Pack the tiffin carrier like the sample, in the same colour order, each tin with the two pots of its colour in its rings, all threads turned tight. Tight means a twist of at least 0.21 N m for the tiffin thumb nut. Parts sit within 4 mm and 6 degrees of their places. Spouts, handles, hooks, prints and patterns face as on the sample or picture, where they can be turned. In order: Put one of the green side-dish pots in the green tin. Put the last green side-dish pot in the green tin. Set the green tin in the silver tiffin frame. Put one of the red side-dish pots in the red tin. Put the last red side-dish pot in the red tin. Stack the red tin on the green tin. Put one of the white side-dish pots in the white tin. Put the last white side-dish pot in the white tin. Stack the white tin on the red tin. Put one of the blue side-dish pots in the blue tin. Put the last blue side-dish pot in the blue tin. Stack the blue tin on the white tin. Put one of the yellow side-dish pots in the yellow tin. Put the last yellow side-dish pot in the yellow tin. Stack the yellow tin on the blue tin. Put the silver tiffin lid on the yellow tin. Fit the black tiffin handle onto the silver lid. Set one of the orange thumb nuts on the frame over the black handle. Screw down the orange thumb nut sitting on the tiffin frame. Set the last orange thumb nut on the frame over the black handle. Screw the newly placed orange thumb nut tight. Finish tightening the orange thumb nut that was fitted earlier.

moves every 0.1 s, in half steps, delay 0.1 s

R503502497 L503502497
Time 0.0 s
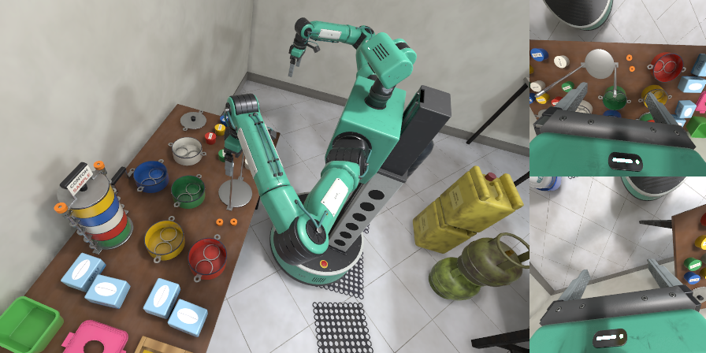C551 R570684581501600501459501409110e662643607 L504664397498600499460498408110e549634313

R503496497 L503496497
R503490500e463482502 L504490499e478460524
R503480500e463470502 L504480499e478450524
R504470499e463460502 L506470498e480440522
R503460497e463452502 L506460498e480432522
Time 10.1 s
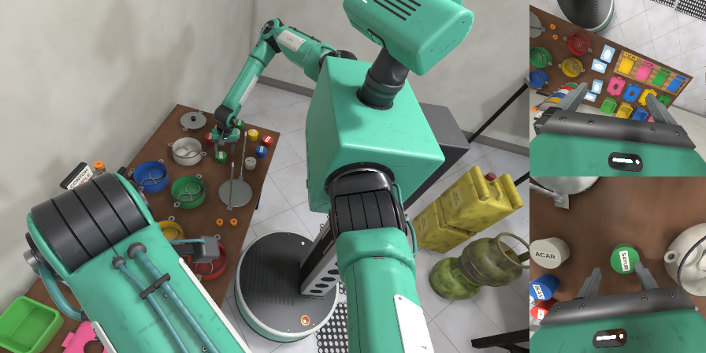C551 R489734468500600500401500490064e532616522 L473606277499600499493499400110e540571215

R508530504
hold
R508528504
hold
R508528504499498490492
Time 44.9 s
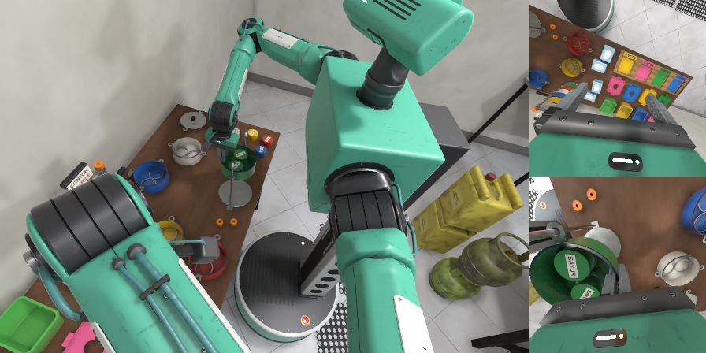C551 R490698423501600499403501526004e511614509 L473606277499600499493499400110e541572215

R503556500
R503556500e495524491
R503556500e493522488
R503554500
R504556502
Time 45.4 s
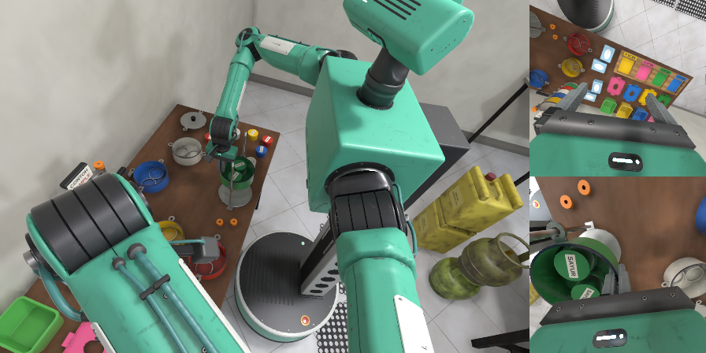C551 R490713423501600499403501525004e510622506 L473606277499600499493499400110e541572215

R501556502
R503556500
R503554500
R503554500
R503550500
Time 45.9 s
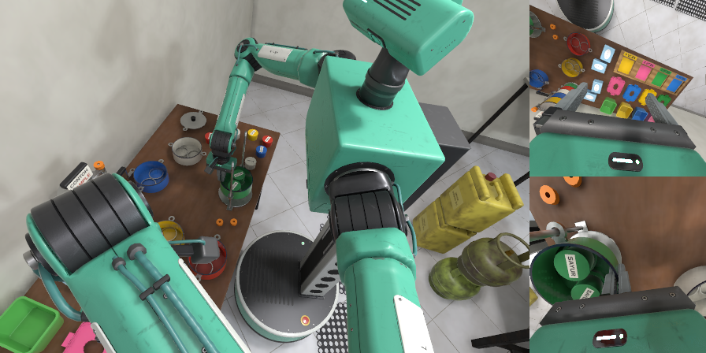C551 R490730423501600499403501525004e510631503 L473606277499600499493499400110e541572215

R503544500e496520485
R501532502e495514488
R503522503e496508493
R504510502
hold
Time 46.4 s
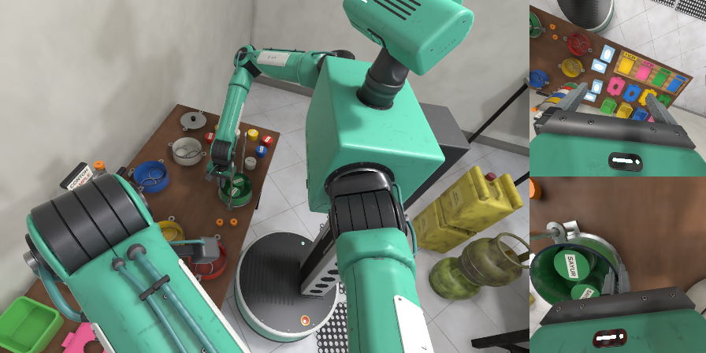C551 R490736423501600499403501525004e509634501 L473606277499600499493499400110e541572215

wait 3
R503500500500500500540
R503496500500500500540
R501478502500500500540
R500454503500500500530
R501426504
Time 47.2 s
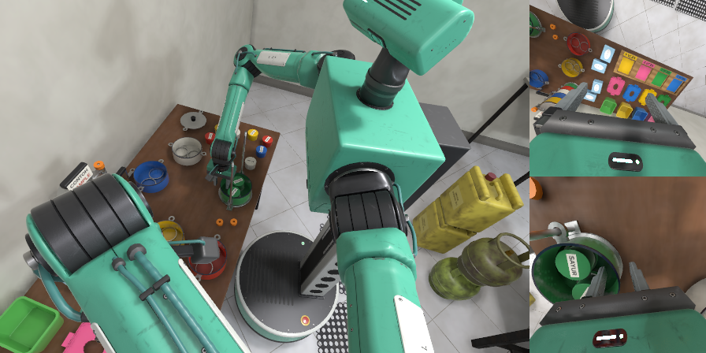C551 R490733423501600500403501525044e509632502 L473606277499600499493499400110e541572215

R499408514
R492410543500498500500
R483428577500496500500e545434556
R475460604500494500500e559444558
R471490618500494500500e564460551
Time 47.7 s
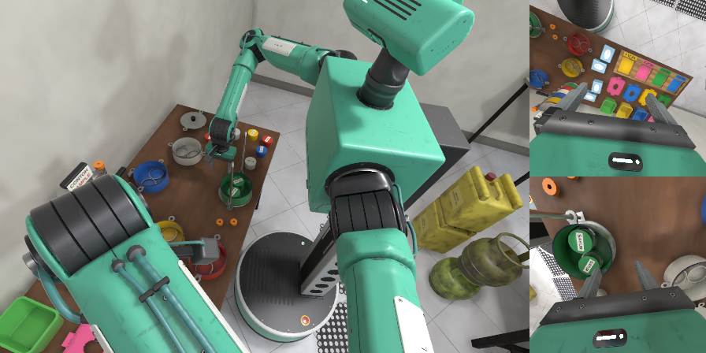C551 R487713434501600499403501524064e518618514 L473606277499600499493499400110e541572215

R469512625500492500500e563472544
R468522626501490502500e558482535
R468526626501488502500e549486527
R470528627501488502500e541490521
R471526621501490502500e530494514
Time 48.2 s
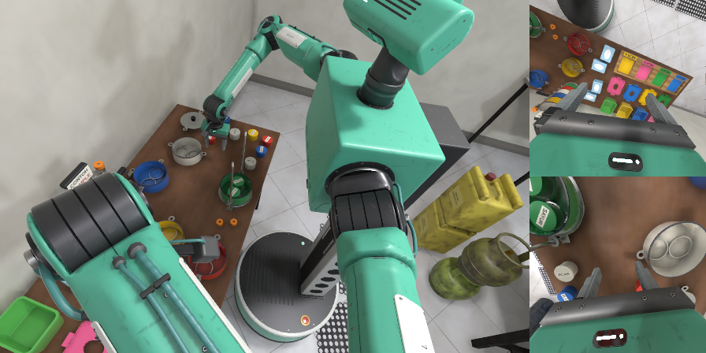C551 R478718466501600499401501515064e533612523 L473606277499600499493499400110e541572215

R473526614501492502500
R476522599501492502500
R480516579
R487510556
R492508538500498500500
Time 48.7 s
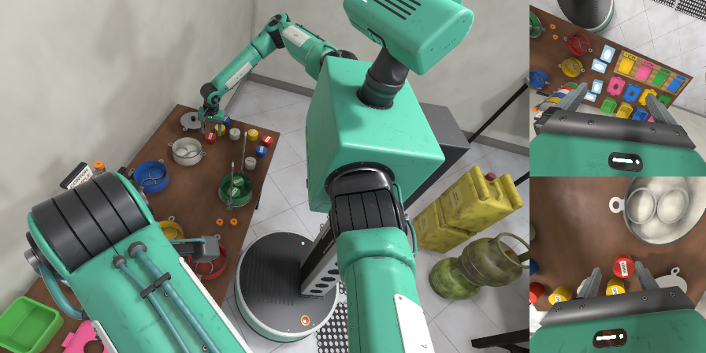C551 R472724492500600500400500509064e538612525 L473606277499600499493499400110e540572215

R497504518
R500500506
hold
hold
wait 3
R502498496
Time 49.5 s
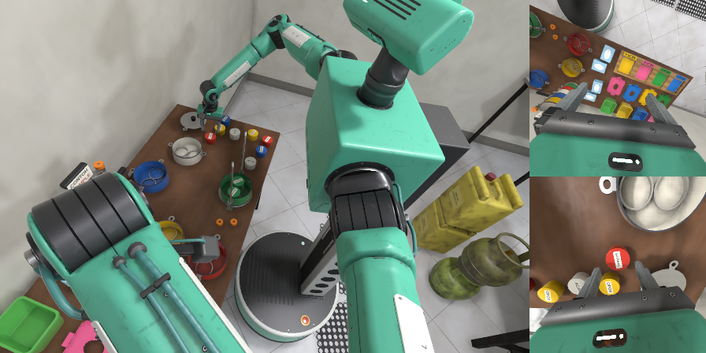C551 R471725496500600500400500508064e538613525 L473606277499600499493499400110e540572215

hold
hold
hold
R502518499
R500538497
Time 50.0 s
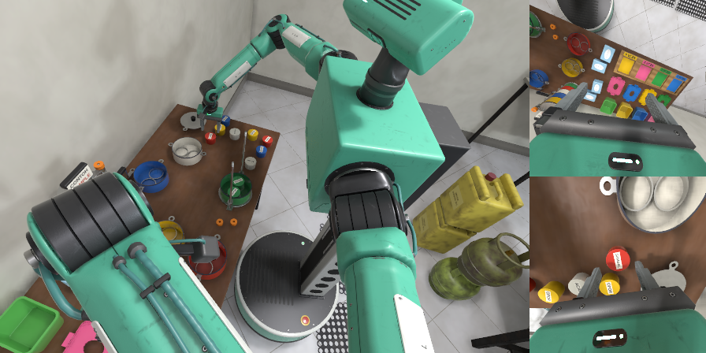C551 R470727495500600500400500508064e537613525 L473606277499600499493499400110e540572215

R502548496
R500546497
R502538499e476516486
R502526499
R502512499
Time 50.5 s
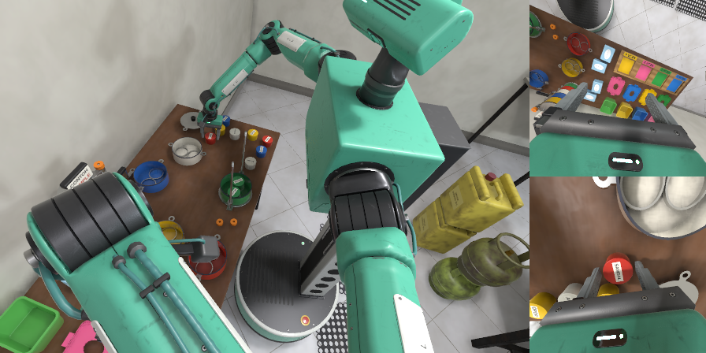C551 R470738494500600500400500508064e532618522 L473606277499600499493499400110e540572215

hold
hold
hold
R503498500500500500492
hold
R503498500500500500492
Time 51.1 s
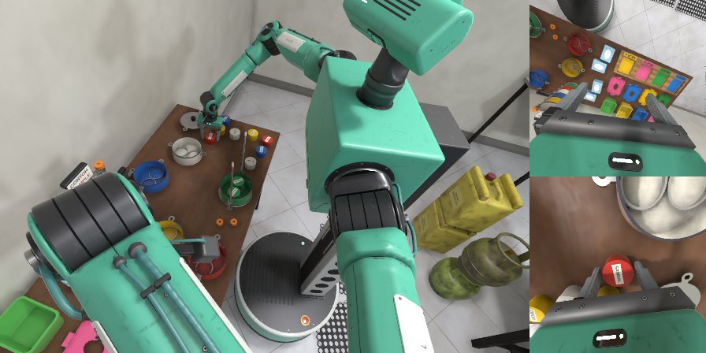C551 R470738495500600500400500508056e532618522 L473606277499600499493499400110e541572215

hold
hold
hold
R502486499500500500492
R502464499
R501438489
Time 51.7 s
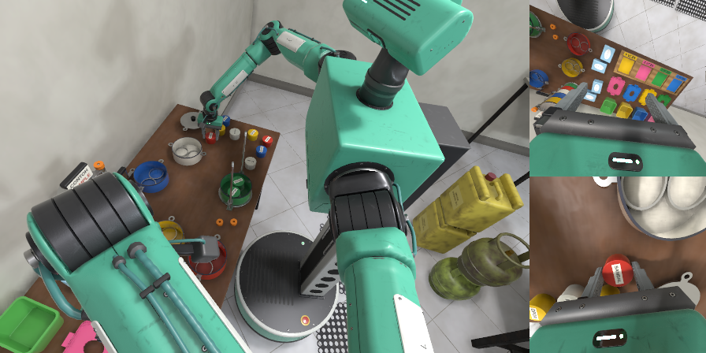C551 R470735494500600500400500508053e533617523 L473606277499600499493499400110e540572215

R500418469
R497418437500502500500
R495436407
R496456383500504500500e451492479
R494468372500504500500e439500470
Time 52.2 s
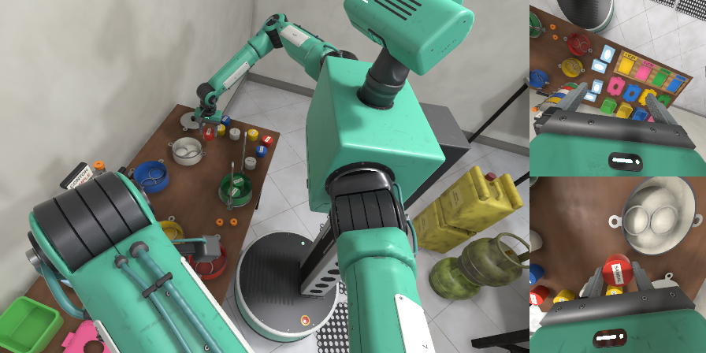C551 R469717473500600500401500510053e532612523 L473606277499600499493499400110e540572215

R495476369499506498500e428508461
R495480366499506498500
R495480366500506500500
R495480366500506500500
R496482368498508501500
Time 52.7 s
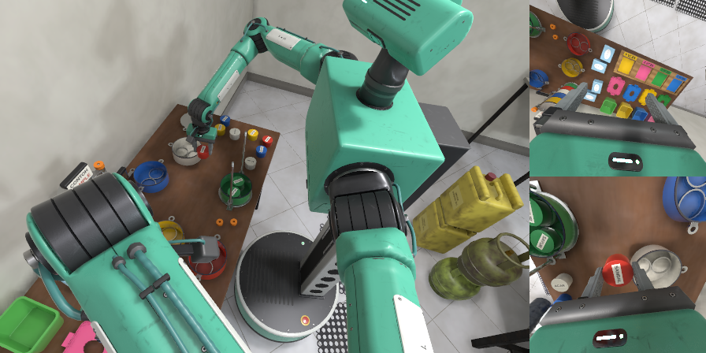C551 R467712438501600500401501516053e513615511 L473606277499600499493499400110e540572215

R495482366498508501500e420518423
R496482368500506500500e419512416
R496482368500506500500e423514408
R496482368498508501500e432518406
R499484368498508501500e437518399
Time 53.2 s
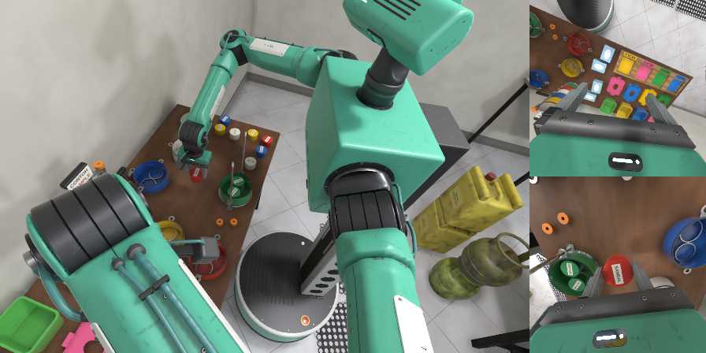C551 R466708406500600500402500522053e493619488 L473606277499600499493499400110e541572215

R507490369500508500500
R515496368500506500500
R527506370498506501500
R539516376498506501500
R550526385498506501500
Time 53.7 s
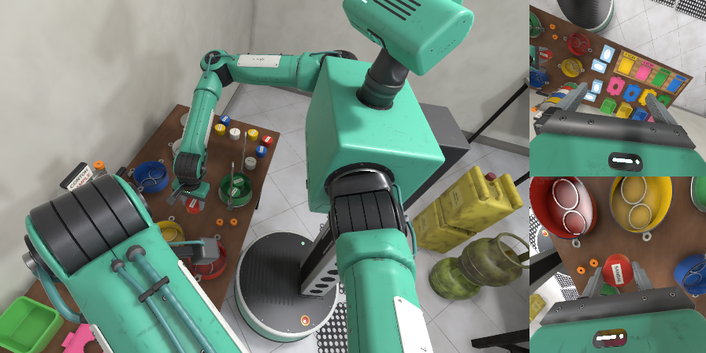C551 R472710369500600501404500528053e481626460 L473606277499600499493499400110e541572215

R558534394497506500500
R560538413
R557536434500502500500
R548530455500502500500
R535522470
